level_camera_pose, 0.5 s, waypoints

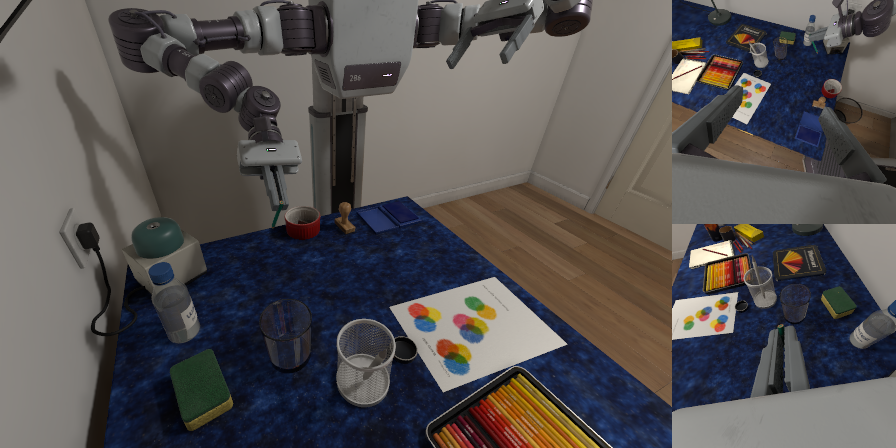R -96 305 488, 26 54 -80, -92 -13 -38, 6. L 275 90 704, -56 61 -56, -57 20 80, 104. Camera 1242, 0 56 83, 100 0 0
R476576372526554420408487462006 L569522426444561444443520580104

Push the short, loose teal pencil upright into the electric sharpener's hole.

R428560374531511405405497469000 L569523426444561444443520580104
